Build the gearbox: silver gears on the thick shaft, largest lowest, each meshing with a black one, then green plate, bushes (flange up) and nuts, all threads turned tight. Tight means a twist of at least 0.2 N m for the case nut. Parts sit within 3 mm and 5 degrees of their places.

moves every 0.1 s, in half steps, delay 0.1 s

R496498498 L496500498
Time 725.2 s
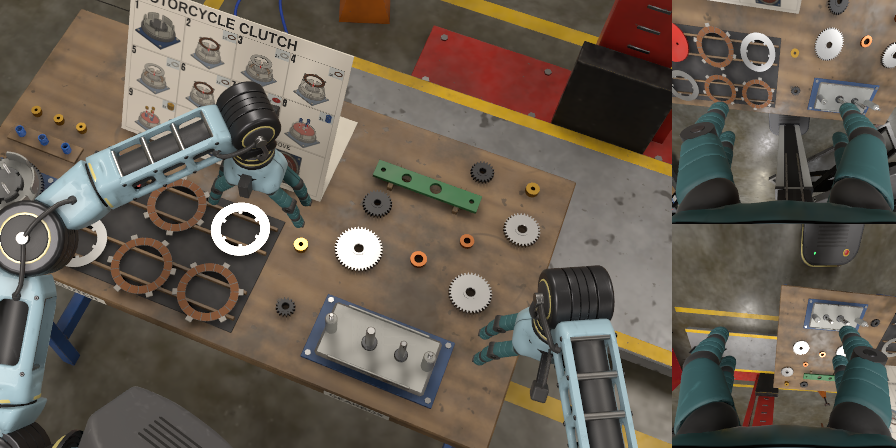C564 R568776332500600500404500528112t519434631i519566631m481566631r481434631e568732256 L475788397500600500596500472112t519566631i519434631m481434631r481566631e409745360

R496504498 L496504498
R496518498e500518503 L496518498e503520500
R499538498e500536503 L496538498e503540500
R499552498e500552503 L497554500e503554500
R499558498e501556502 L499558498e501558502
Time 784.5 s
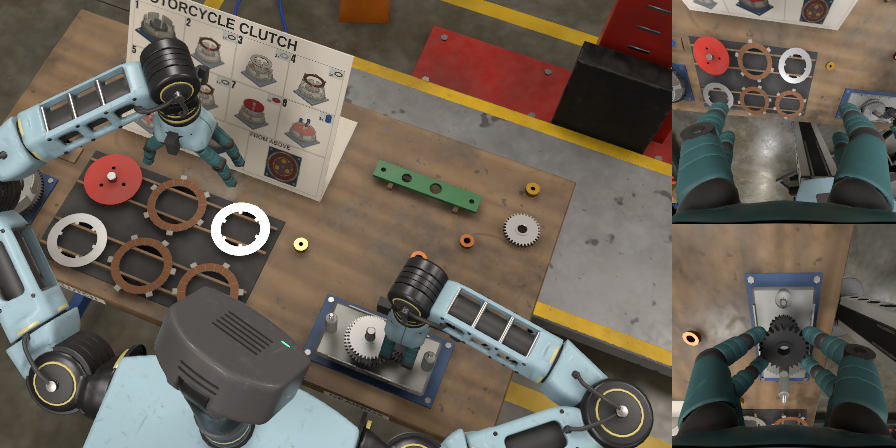C564 R532838360500600500462500408037t519474630i519527630m481527631r481474631e594787315 L449788414500600500596500471112t519566631i519434631m481434631r481566631e383757383

R497520502e499502506
R497530502e499502506
R498532501e498504504
R499532498i501476492m501476491r501523492e500508500
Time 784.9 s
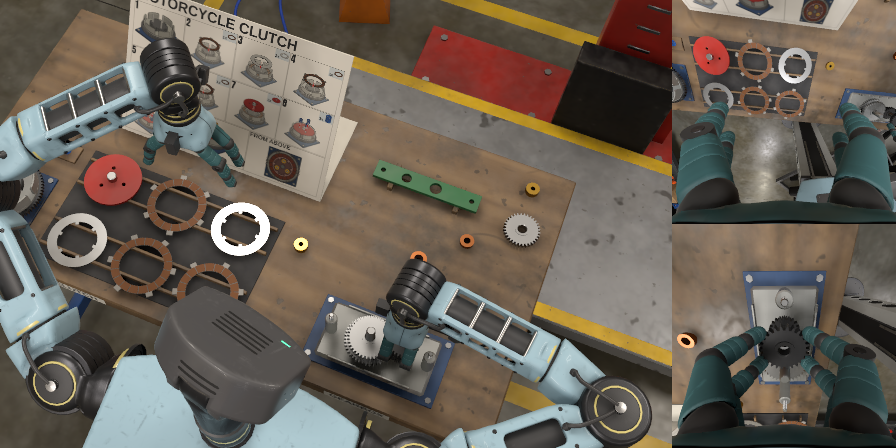C564 R532842360500600500462500408036t519474630i519527630m481527631r481474631e594787315 L449788414500600500596500471112t519566631i519434631m481434631r481566631e383757383

R499530498i501476492m501476492r501523492e498512501
R497528500i501476492m501476492r501523492
R497524500i501476492m501476492r501523492
R497516500i501476492m501476492r501523492
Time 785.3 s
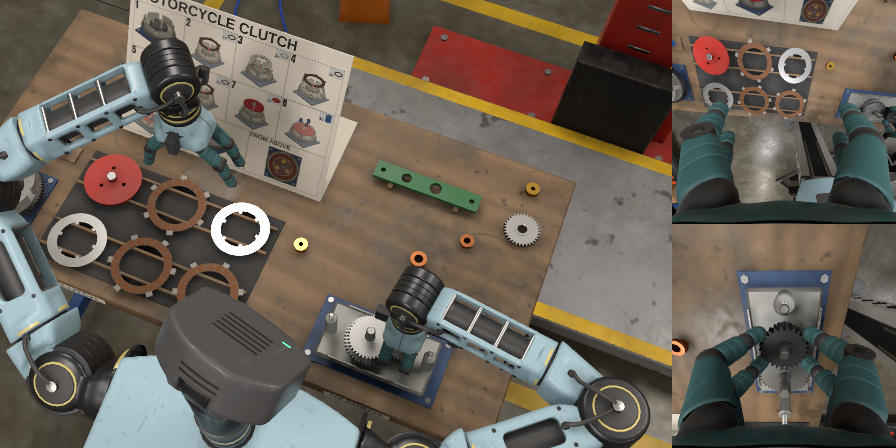C564 R532847360500600500462500408036t519474630i519527631m481527631r481474631e594789315 L450788414500600500596500471112t519566631i519434631m481434631r481566631e383757383

Rt499510498i501482495m501482495r501518495
Rt500503500i500494499m500494499r500506499
Rt500499500i500501500m500501500r500499500
Rt500497500i500503500m500503500r500497500
Rt500495500i500505500m500505500r500495500
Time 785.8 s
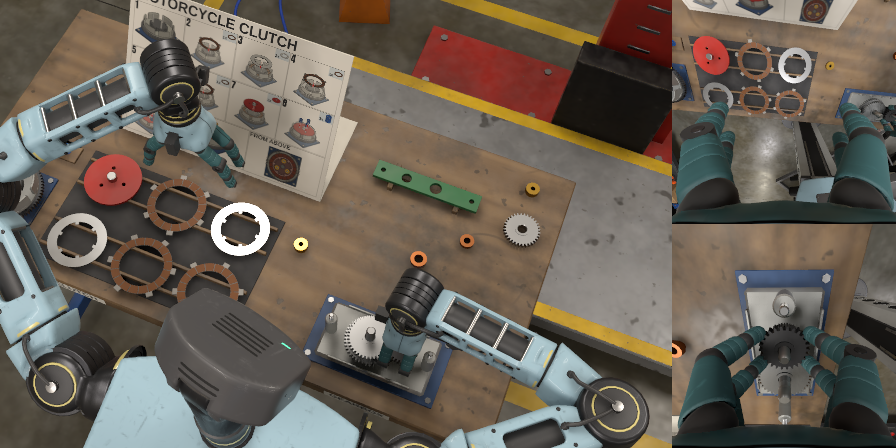C564 R532848360500600500462501408038t519473631i519528631m481527631r481474631e594789315 L450788414500600500596500471112t519566631i519434631m481434631r481566631e383757383

R499500498t500493500i500506500m500506500r500492500
Rt499493500i500506500m500507500
Rt499496500m500504500r500496500
Ri500501500m500501500
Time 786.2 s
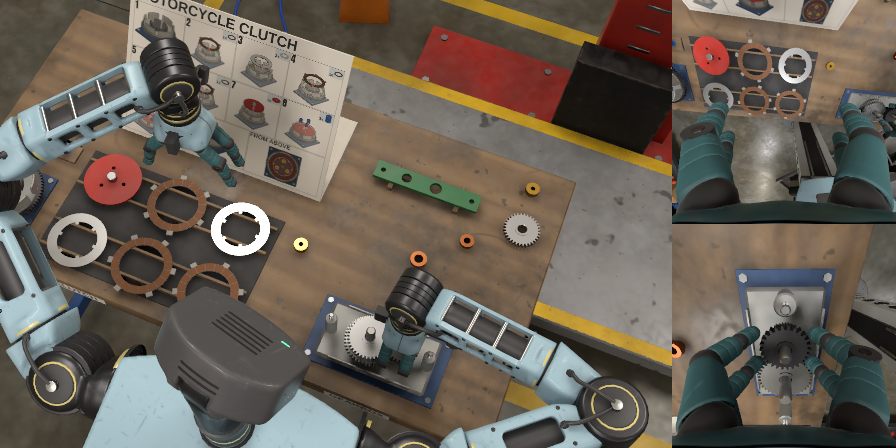C564 R532848360500600500462500408051t519467631i519534631m481534631r481467631e594790315 L449788414500600500596500471112t519566631i519434631m481434631r481566631e383757383

hold
hold
R501478502500502500500t500493500i500506500m500507500r500493500
R509456509498506501500
R529442531498518501500r500493500
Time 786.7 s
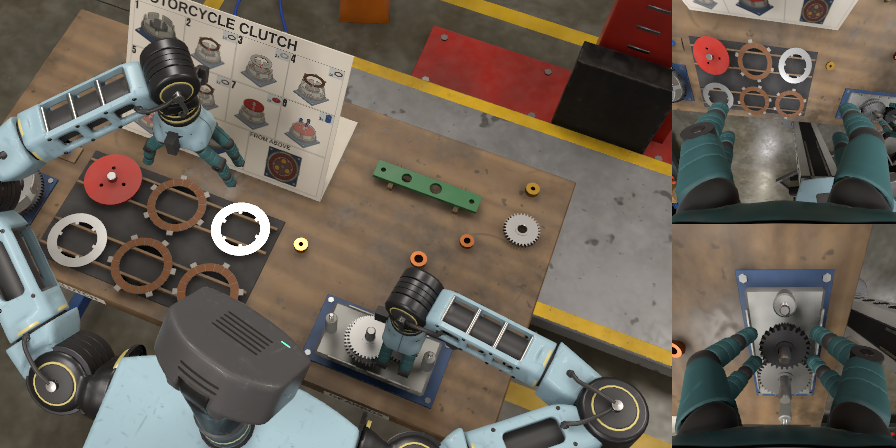C564 R532848360500600500462500408056t518464631i519536631m481536631r481465631e594789315 L449788414500600500596500471112t519566631i519434631m481434631r481566631e383757383

R550440553498532501500
R569446573500546500500
R579454583500552500500
R586468589502556499500
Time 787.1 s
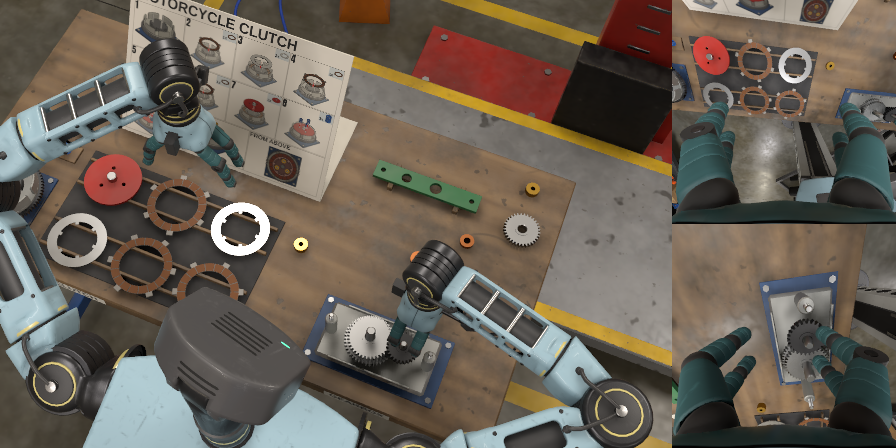C564 R539838368499600499448499415067t518458631i519541631m481542631r481458631e594786314 L449788414500600500596500471112t519566631i519434631m481434631r481566631e383757383

R587480590500556497500
R588500592500558497500
R588516592500558497500e487500536
R587532590502556499500e485504540
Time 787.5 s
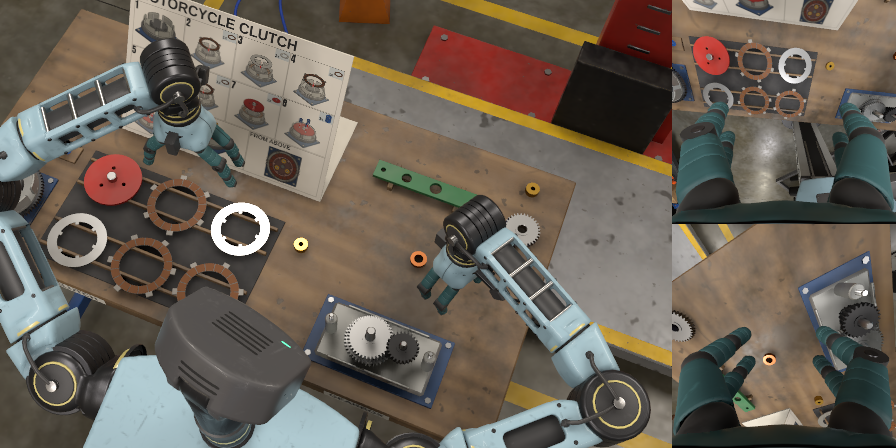C564 R552834382499600499426499433067t518458631i519541631m481542631r481458631e593786318 L450788414500600500596500471112t519566631i519434631m481434631r481566631e383757383

R586540589503556498500
R584546587503554498500
R583548586502554496500
R583550586502554496500
